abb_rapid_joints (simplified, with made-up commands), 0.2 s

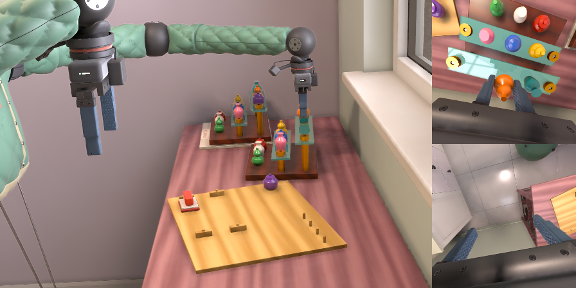R joints 145 87 -121 123 -75 108 -143, 524 -526 1180, 0 0 -100, 0 100 0, 110. L joints 83 50 -83 79 86 -90 27, 905 425 928, 0 -1 -100, 3 100 -1, 35. Torso joints 637. Base. Camera 755 -1461 1463, -6 95 -31, 100 4 -7
T_ROB_R: MoveAbsJ [145.2,87.2,-121.1,122.8,-74.6,108.5,-142.7], v10, fine, tool0;
T_ROB_R: g_MoveTo 110.0;
T_ROB_L: MoveAbsJ [82.8,50.4,-83.3,79.5,85.5,-89.6,26.9], v10, fine, tool0;
T_ROB_L: g_MoveTo 35.4;
Set_torso [636.6];
Set_base [0.0,0.0,0.0];

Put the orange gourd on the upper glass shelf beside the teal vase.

T_ROB_R: MoveAbsJ [145.1,87.3,-121.1,122.8,-74.7,108.4,-142.7], v10, fine, tool0;
T_ROB_L: MoveAbsJ [81.3,50.1,-84.3,78.9,84.6,-87.1,26.6], v200, fine, tool0;
T_ROB_L: g_MoveTo 31.6;
Set_torso [637.6];
